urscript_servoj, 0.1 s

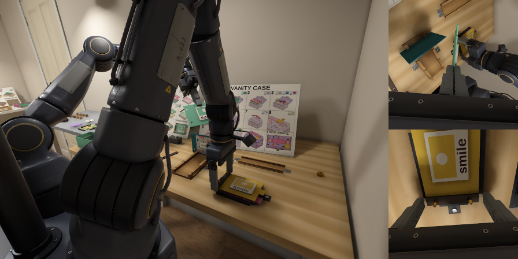R joints -24 31 -28 119 -10 34 98, 392 -207 28, 0 0 -100, -100 0 0, 100. L joints -13 53 10 51 12 89 -8, 536 -39 225, -32 -56 -77, -39 -66 64, 1. Torso joints 465. Base. Camera -58 -430 369, 77 54 -33, 55 -83 -7
servoj([-0.4269, 0.5479, -0.4956, 2.0708, -0.1824, 0.5862, 1.7163]) # right
rq_move(22) # right
servoj([-0.2269, 0.9241, 0.1822, 0.8938, 0.2181, 1.5573, -0.1441]) # left
rq_move(253) # left
set_torso([0.465])
set_base([0.000, 0.000, 0.0000])

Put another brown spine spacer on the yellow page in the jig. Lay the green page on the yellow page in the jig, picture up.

servoj([-0.4500, 0.5076, -0.5032, 2.0660, -0.1897, 0.6285, 1.7198]) # right
rq_move(21) # right
servoj([-0.2268, 0.9234, 0.1823, 0.8950, 0.2183, 1.5566, -0.1444]) # left
rq_move(255) # left
set_base([0.000, 0.000, 0.0001])
